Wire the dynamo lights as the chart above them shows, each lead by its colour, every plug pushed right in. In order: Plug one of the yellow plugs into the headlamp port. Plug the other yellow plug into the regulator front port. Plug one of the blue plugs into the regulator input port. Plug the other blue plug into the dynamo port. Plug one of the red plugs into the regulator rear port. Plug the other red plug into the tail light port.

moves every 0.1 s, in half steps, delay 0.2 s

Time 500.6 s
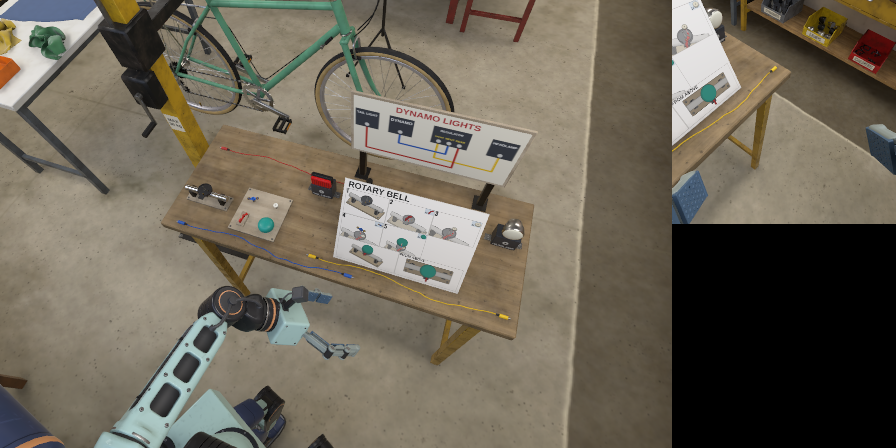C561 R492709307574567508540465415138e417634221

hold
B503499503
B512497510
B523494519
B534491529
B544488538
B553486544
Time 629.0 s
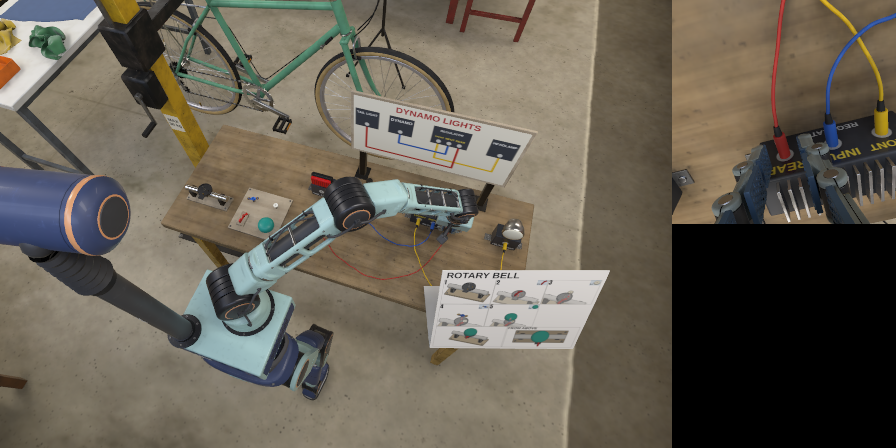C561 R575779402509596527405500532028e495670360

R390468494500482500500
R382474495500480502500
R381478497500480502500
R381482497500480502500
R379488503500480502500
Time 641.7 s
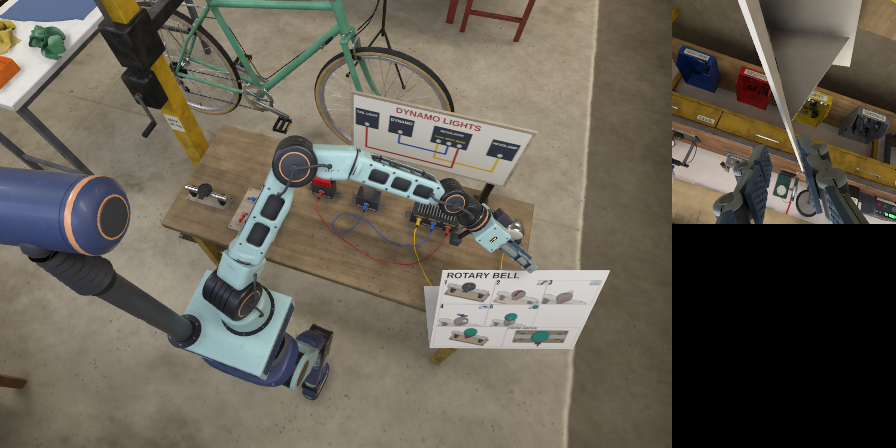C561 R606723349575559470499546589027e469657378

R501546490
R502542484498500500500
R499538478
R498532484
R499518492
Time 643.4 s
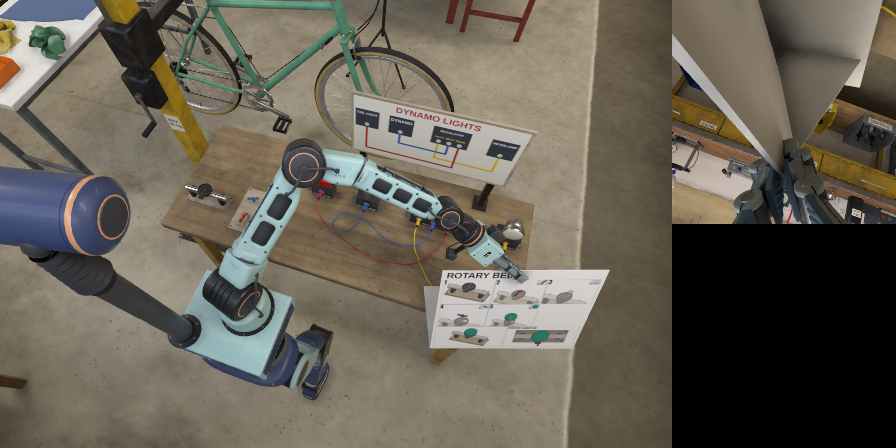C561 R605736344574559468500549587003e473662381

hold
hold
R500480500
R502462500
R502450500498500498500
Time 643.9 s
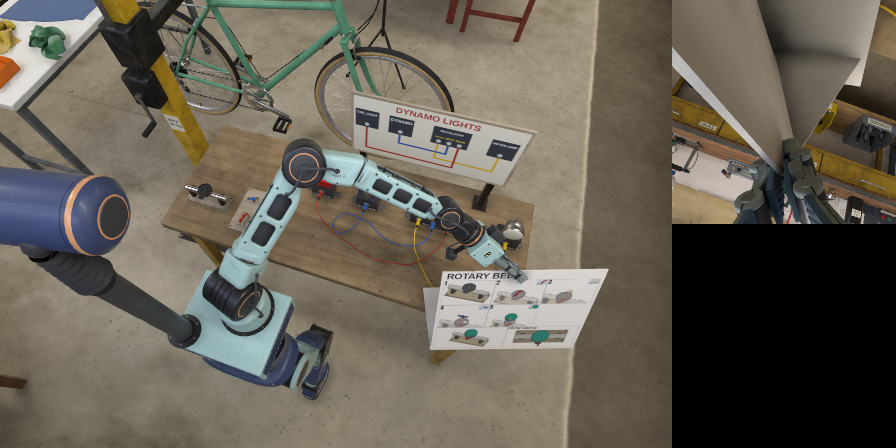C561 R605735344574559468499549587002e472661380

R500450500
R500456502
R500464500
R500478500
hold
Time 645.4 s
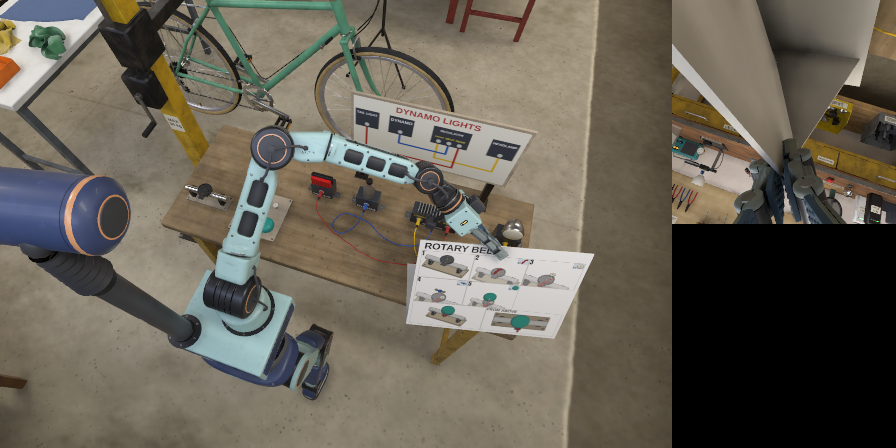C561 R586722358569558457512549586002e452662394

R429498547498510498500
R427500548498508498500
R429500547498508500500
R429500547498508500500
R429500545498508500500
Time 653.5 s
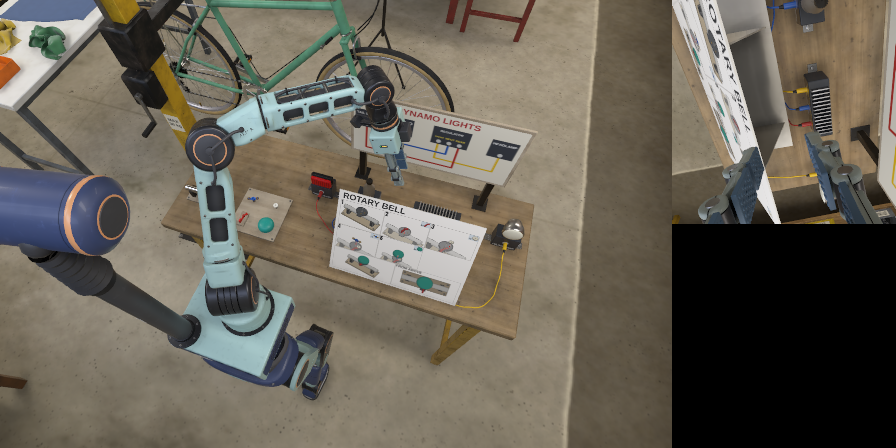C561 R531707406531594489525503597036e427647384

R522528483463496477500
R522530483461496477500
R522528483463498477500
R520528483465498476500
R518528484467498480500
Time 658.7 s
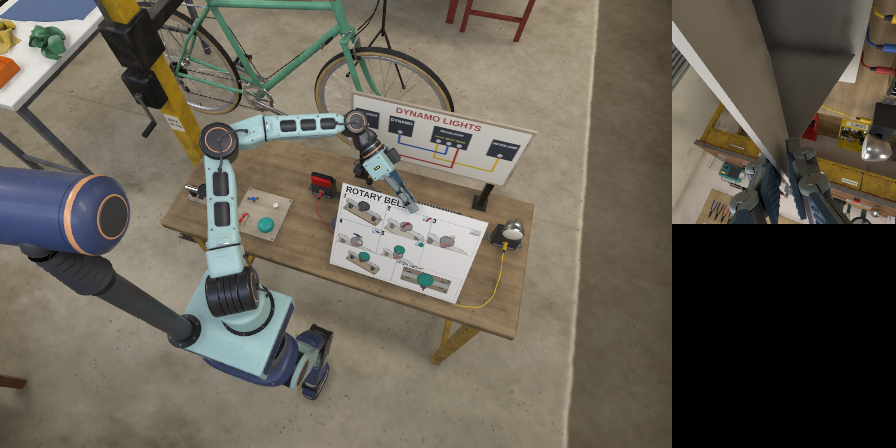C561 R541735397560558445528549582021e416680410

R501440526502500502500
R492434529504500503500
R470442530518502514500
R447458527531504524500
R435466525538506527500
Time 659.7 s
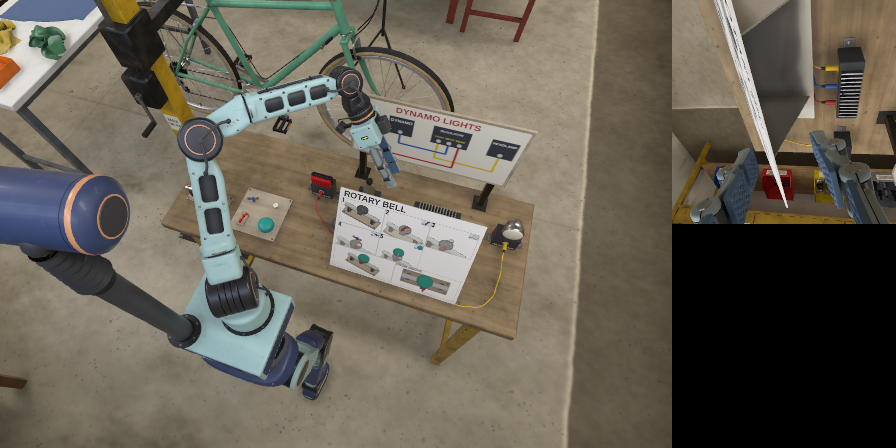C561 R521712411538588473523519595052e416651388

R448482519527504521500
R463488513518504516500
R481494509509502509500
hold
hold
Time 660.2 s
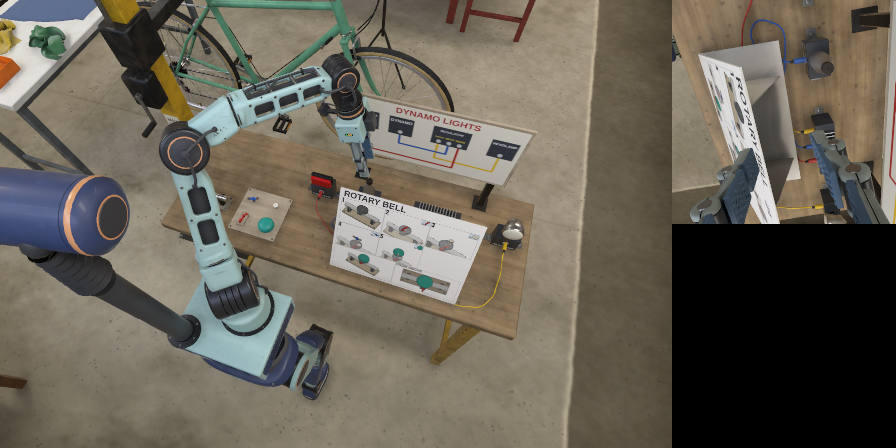C561 R507706416520598496525499597052e416642376

hold
hold
hold
hold
hold
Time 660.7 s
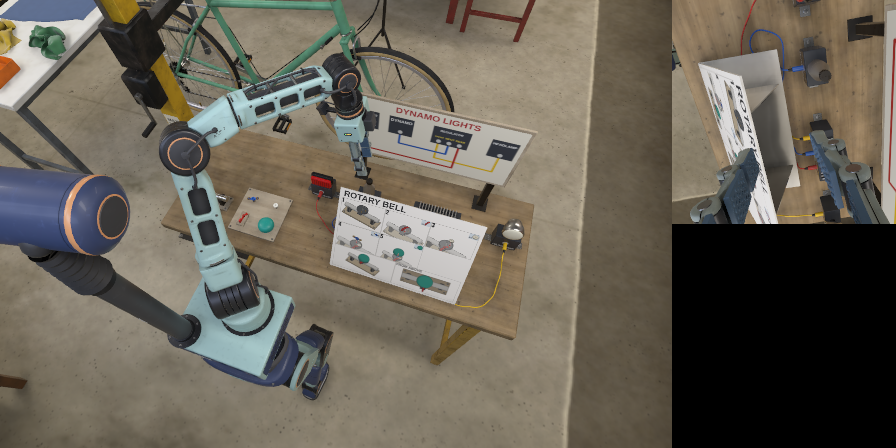C561 R507706416519598496525499597052e417642376

hold
hold
hold
hold
hold
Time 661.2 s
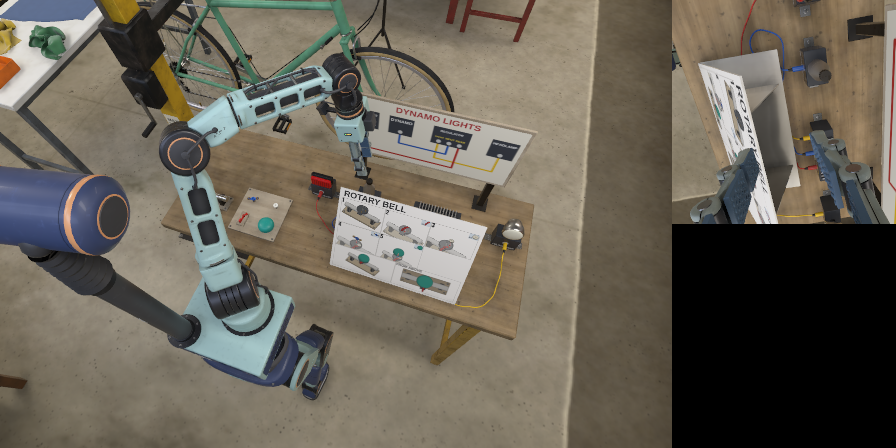C561 R507706416519598496525499597052e417642376

done
